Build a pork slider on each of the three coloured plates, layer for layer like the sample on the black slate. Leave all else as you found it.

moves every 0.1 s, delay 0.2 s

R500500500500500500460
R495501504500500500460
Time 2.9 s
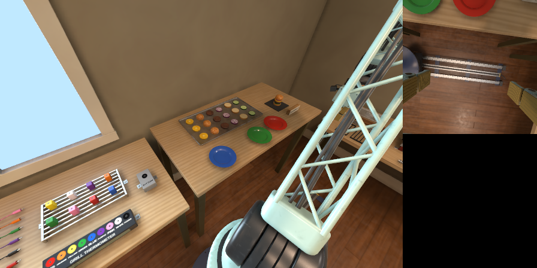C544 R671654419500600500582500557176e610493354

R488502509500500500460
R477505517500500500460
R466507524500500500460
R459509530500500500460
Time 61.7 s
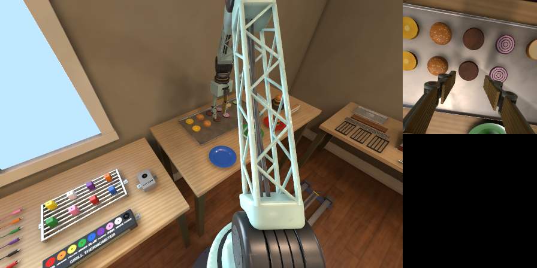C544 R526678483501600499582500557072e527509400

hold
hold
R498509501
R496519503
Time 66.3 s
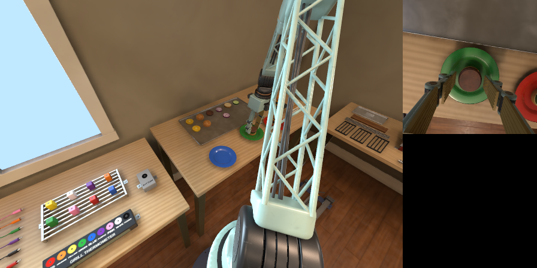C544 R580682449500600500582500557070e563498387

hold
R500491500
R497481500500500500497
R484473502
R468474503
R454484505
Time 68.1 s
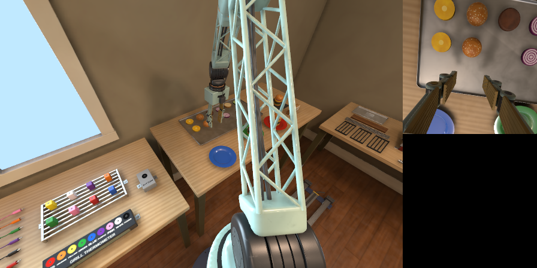C544 R512675456501600500582499557067e516495388

R456504505
R468505503
R480505502
R492503502
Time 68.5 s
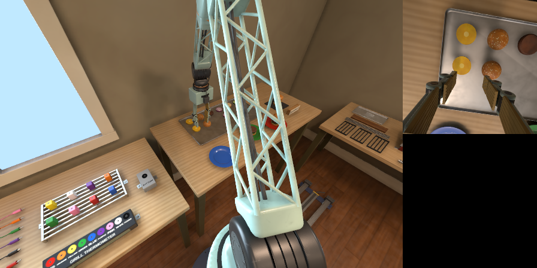C544 R492676458501600500582499557067e504498389

R498501501
hold
hold
R498509500
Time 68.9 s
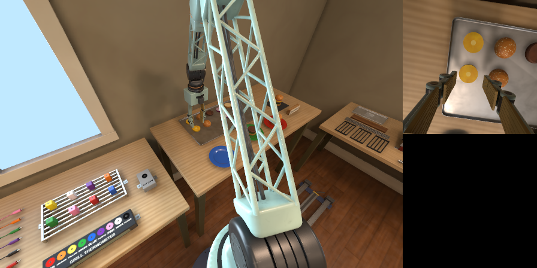C544 R488678459500600500582500557067e503499389

R495519500
R495527501
R498526500500500500486
R500517500
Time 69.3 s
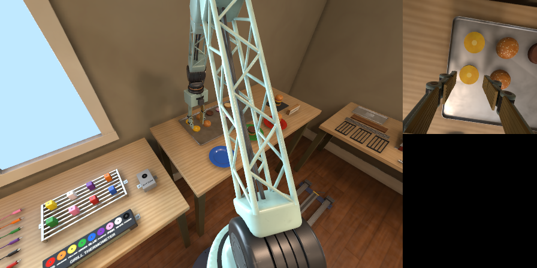C544 R487683459500600500582500557067e502503392

R500507500
R500501500
hold
hold
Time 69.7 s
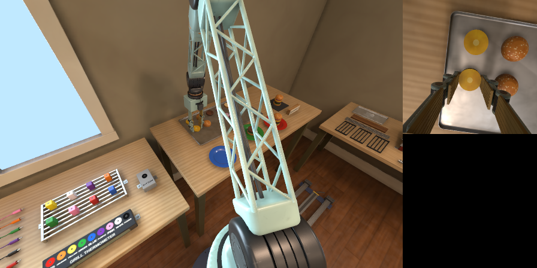C544 R487688459500600500582500557054e501506395

hold
hold
hold
hold
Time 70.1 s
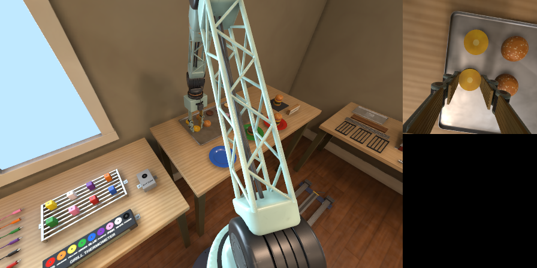C544 R487689459500600500582500557054e501506395

R500492500
R502482500
R511473499
R523471499
R538478499
R549489498
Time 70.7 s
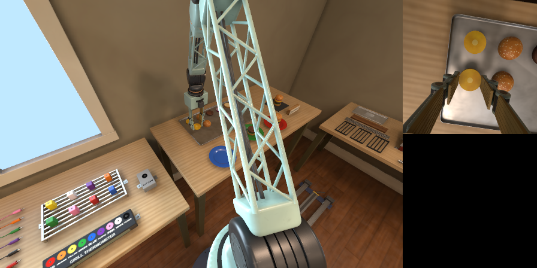C544 R490681459500600500582500557054e505500390

R555497498
R555496497
R554495498
R554495498
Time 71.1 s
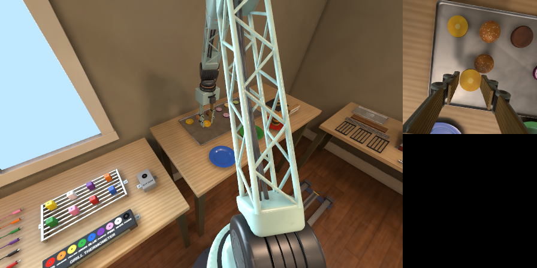C544 R509676458499600500582501557054e519496388

R554496498
R554495497
R554496498
R554496498
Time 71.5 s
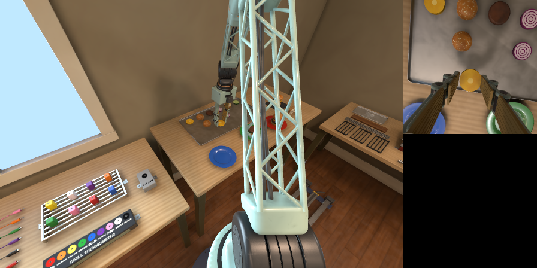C544 R532674457498600500582501557054e534494387

R554496498
R553496498
R548496498
R540497498
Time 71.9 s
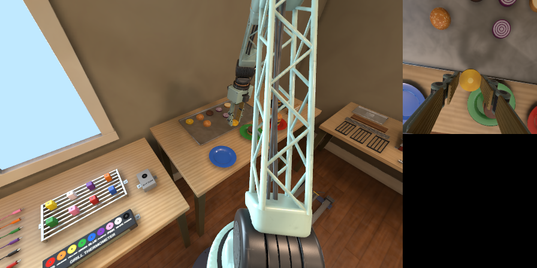C544 R555672456498600500582501557054e548493385

R528498499
R518499499
R509499500
hold
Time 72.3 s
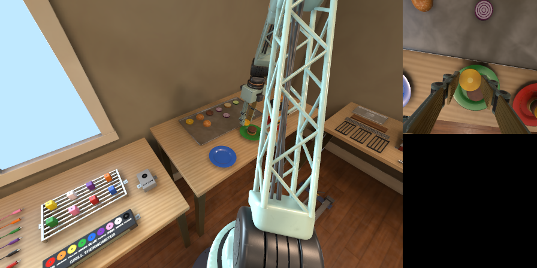C544 R570671455498600500582501557054e555493384

hold
hold
R507502495
R515504489
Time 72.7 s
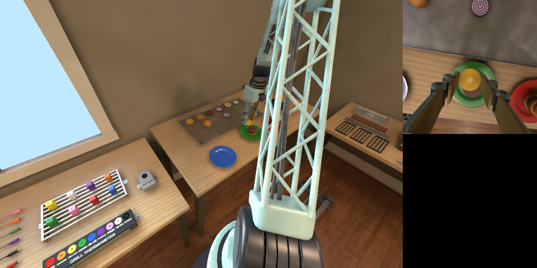C544 R571671455499600500582500557054e556493384

R520508485
R520511486
R513515491
R506515496500500499514
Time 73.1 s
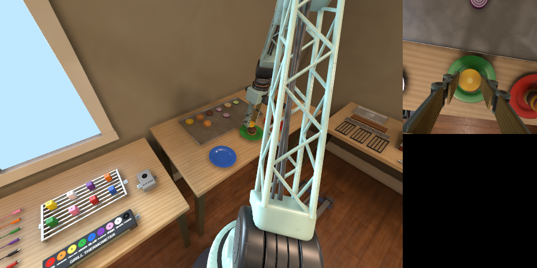C544 R577673450500600500582500557054e560494383

R501510499
R499504500
hold
hold
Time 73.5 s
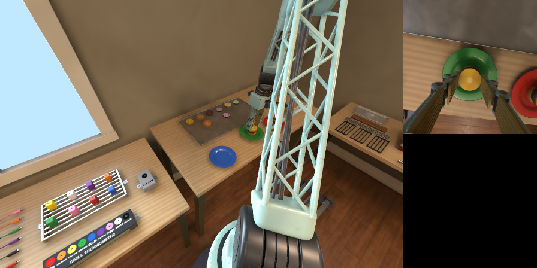C544 R580678449500600500582500557060e562496385

hold
hold
hold
hold
R499492502
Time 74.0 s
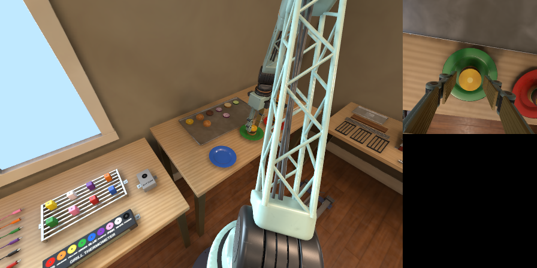C544 R579678449500600500582500557068e562496385

R496485506500500500497
R485484519
R474491533
R467500542499500500500
R466504544
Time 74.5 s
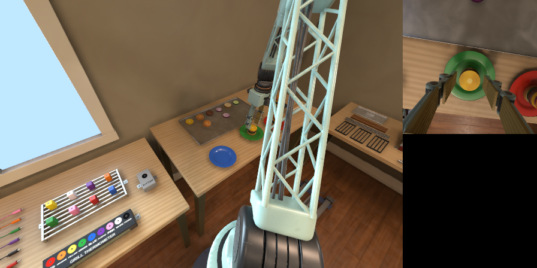C544 R576673454500600501582499557065e557495385

R465506545
R465507545
R465507545
R466507544
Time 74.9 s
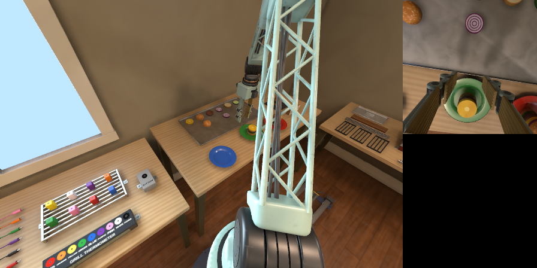C544 R562674472501600498582500557065e548504395

R468507540
R473505534
R481504525
R488503516
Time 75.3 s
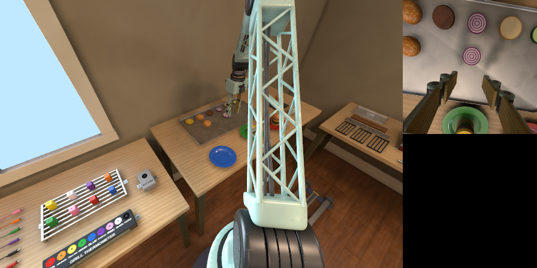C544 R548677489501600498582500557065e540515403

R495501508
hold
hold
hold
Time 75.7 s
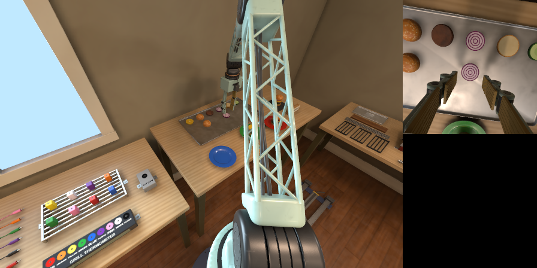C544 R544677495501600499582500557065e538517405

R498510502
R496520504
R497527504
R499525502500500500485
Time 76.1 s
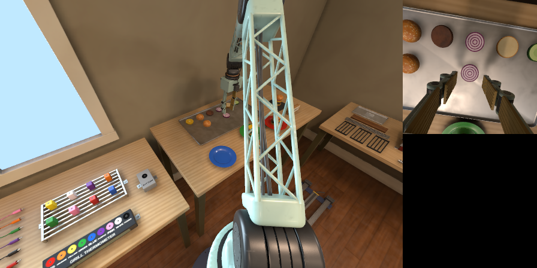C544 R544680496500600500582500557065e538520407

R500516500
R500509500
R500500499501500500500
R500501500
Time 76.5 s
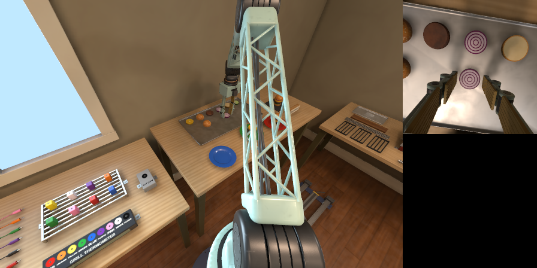C544 R543689496500600499582500557055e538524409

hold
hold
hold
hold
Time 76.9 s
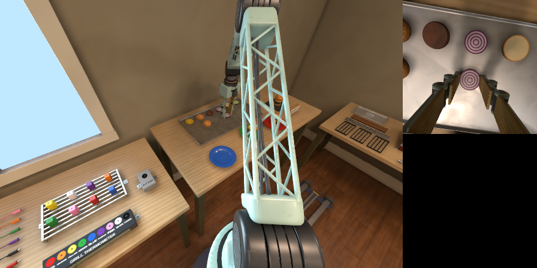C544 R543689496500600500582500557050e538524410

R500492500
R501483498
R508473489
R516470479
R525475468
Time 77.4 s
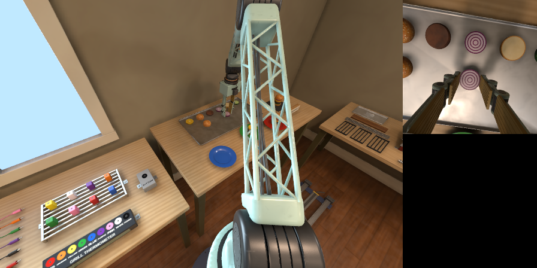C544 R544683495500600500582500557050e539519406

R530482462
R533489458
R532489458
R532490458
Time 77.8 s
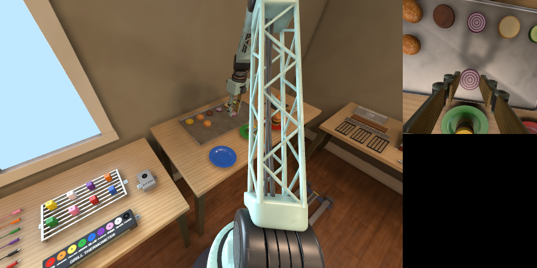C544 R555674480500600501582499557050e545506396

R532491459
R529491463
R524492470
R517495478
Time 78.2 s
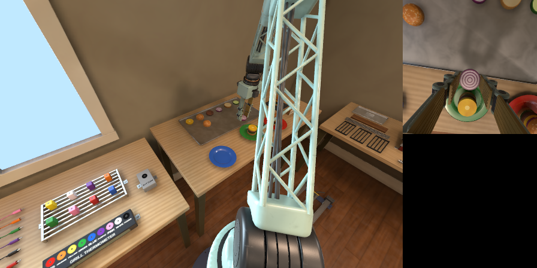C544 R568670463500600502582499557050e553496387

R511497486
R505499494
hold
hold
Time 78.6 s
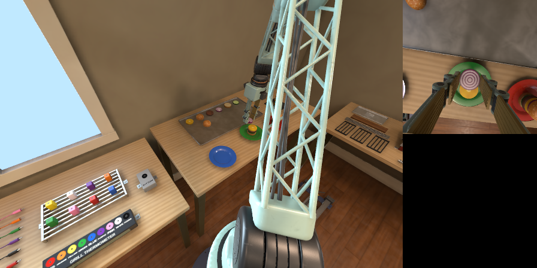C544 R573669456500600501582500557050e556493383

hold
R505501493
R511503486
R515507481
